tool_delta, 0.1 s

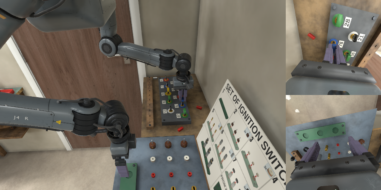R -114 544 369, 0 100 0, 2 0 100, 94. L 150 599 756, 1 100 1, -100 1 2, 11. Base. Camera 652, -6 59 80, 99 10 0

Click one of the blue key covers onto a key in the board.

R500500500 L500500502500500500489 B500500500
